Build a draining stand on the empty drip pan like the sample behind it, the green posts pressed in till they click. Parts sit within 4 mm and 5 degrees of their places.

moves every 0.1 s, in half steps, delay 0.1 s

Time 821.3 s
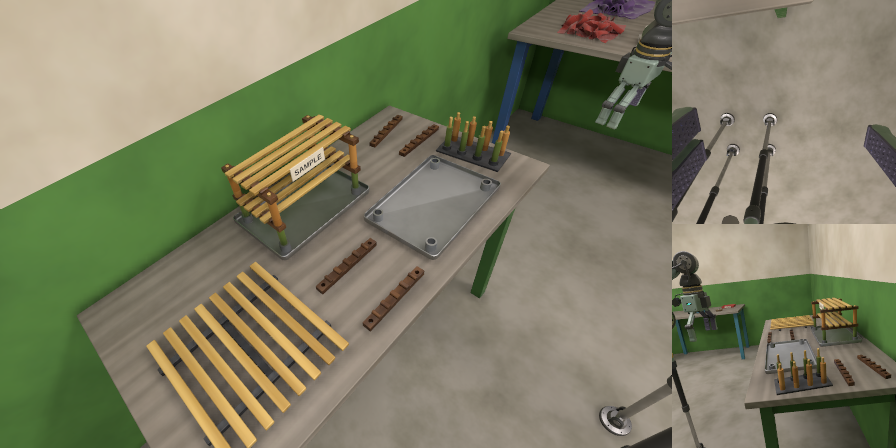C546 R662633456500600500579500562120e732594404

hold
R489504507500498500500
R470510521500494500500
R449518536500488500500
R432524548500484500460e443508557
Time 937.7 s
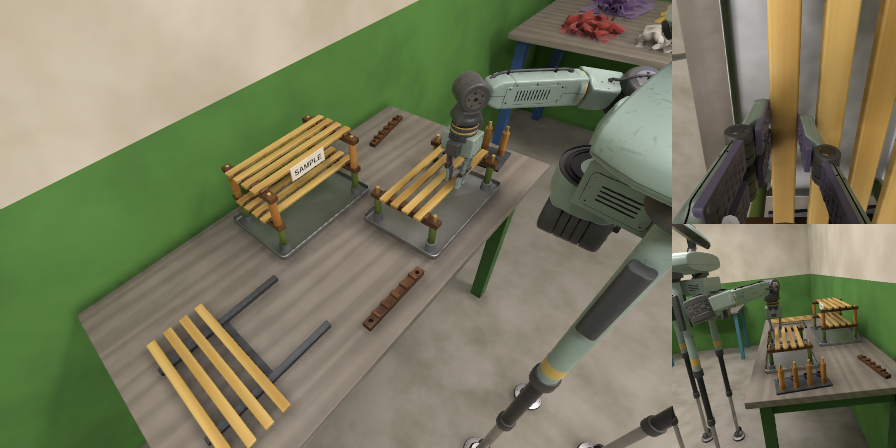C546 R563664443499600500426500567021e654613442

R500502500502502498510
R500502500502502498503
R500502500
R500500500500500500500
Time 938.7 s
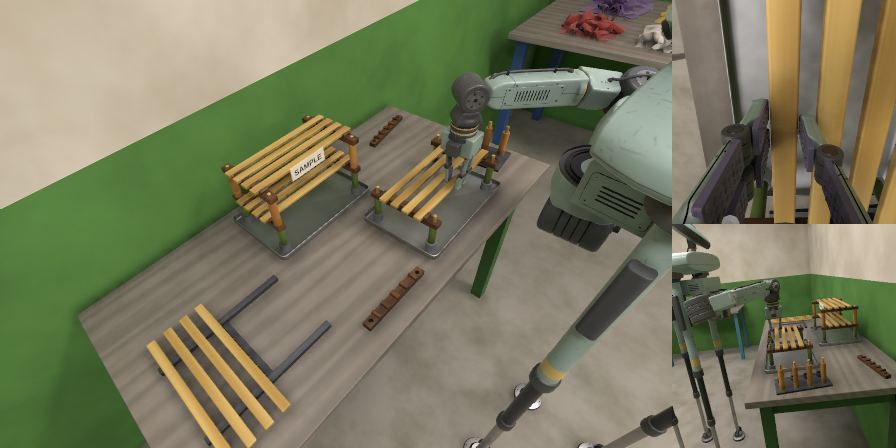C546 R563664443500600500427500568024e653612442

R521454534500514500500
R539464564498526500500e528486474
R551480581498534500500e533490471
R555496587500538500500
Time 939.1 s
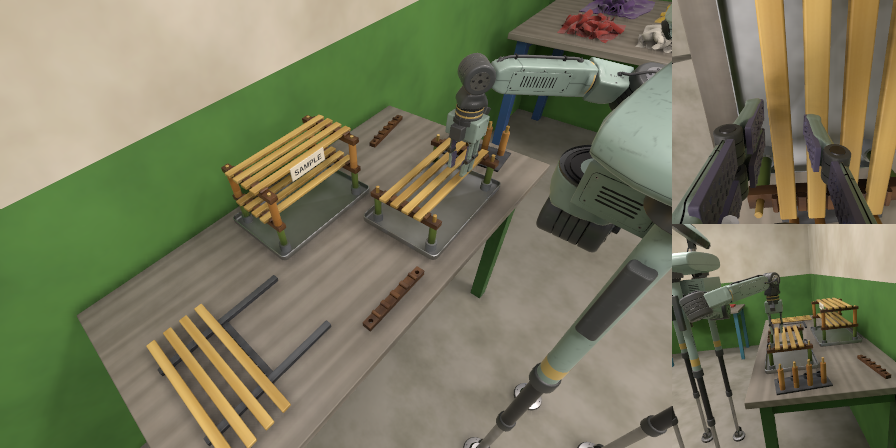C546 R568655450500600500434500575035e656609439

R553504587502538500500
R556506591502538498500e517506485
R556506591500538498500e511498489
R556506591500538500500e507498493
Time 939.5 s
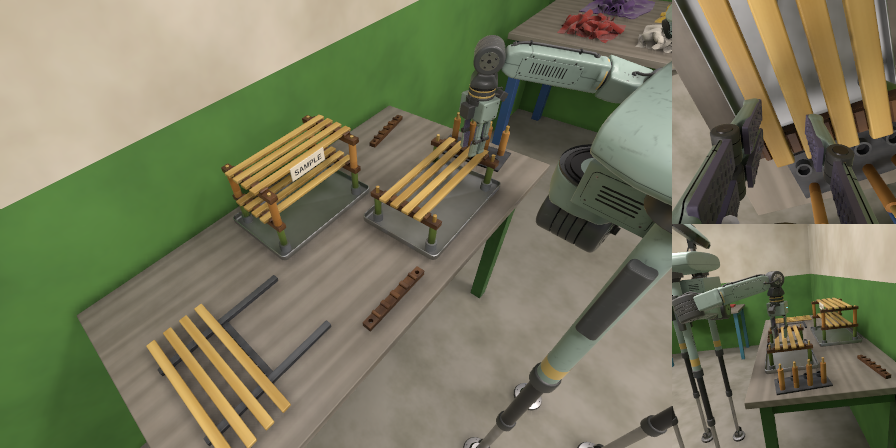C546 R580655469499600500457500590035e662611434

R554508589502538500500e502502498
R554508589502538498500e498504504
R554508589502538498500e491500509
R554510591502538498500e487500513
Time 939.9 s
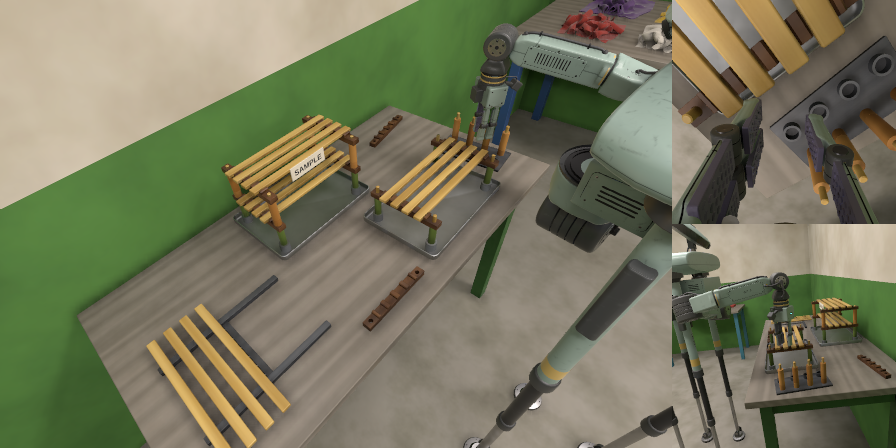C546 R593657491499600499489501599035e662611434

R551508585502536498500e482502517
R546508574502532498500e480502518
R535508559502526500500e485504515
R526508544502518500500e487504513
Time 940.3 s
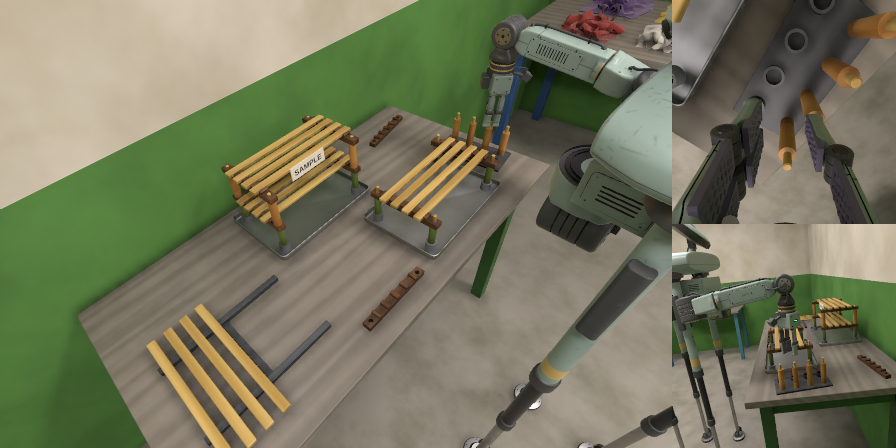C546 R604658508500600499514501599035e658612438

R512506525502510498500e491500507
R501502508
hold
hold
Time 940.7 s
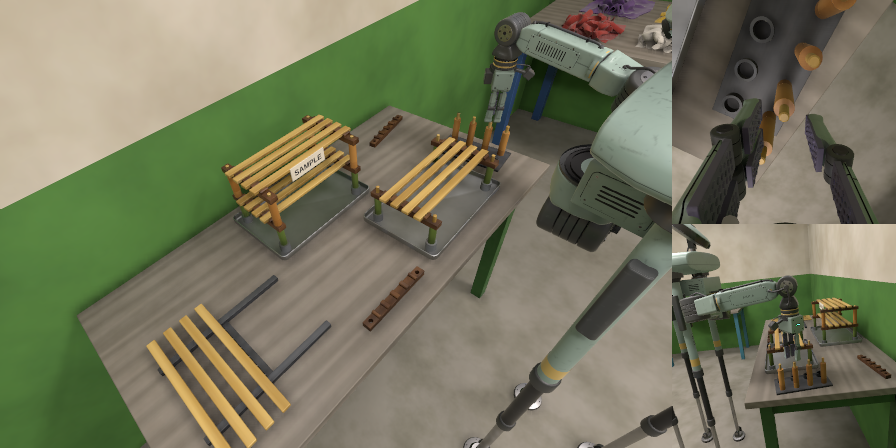C546 R607659513500600500521500598035e657612439

R500526500
R500552500
R500570500
R500572498e508534499
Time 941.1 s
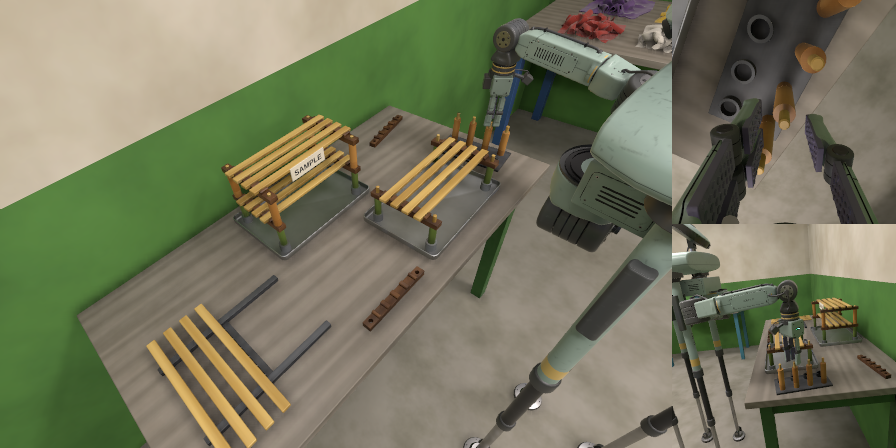C546 R607665513500600500521500598035e657615439

R500562498e506526499
R500540500e504520498
R500520500e502508498
hold
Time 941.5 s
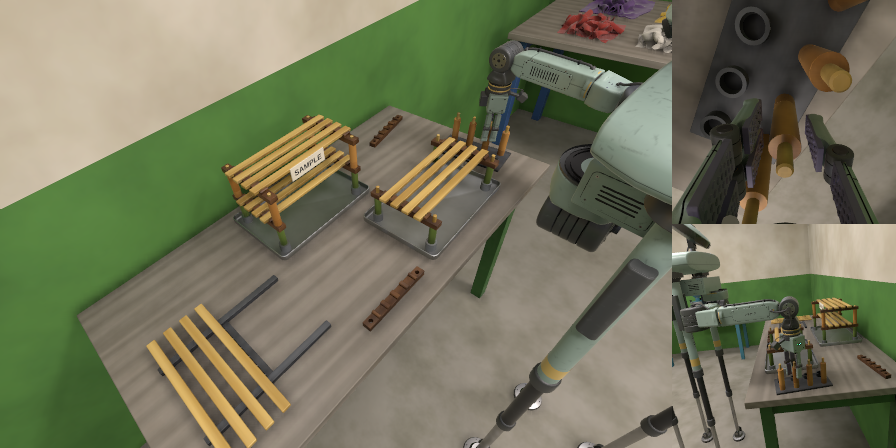C546 R607678513500600500521500598035e659621439

hold
R500500500500500500465
hold
hold
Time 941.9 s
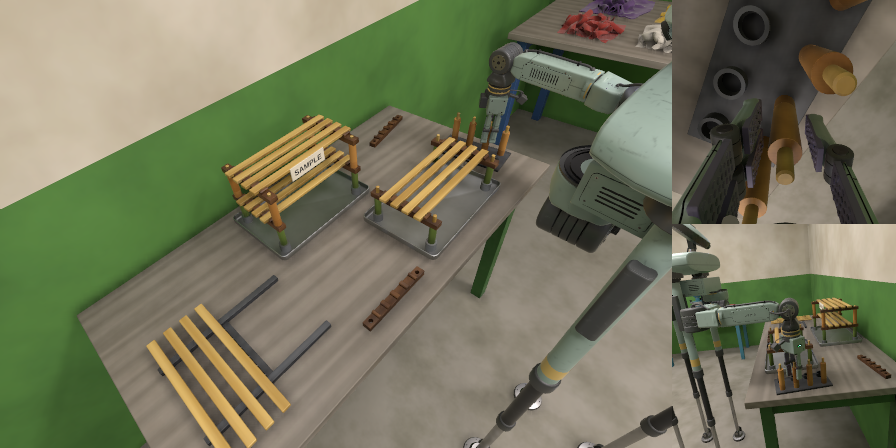C546 R607678513500600500521500598035e659621439

hold
hold
hold
hold
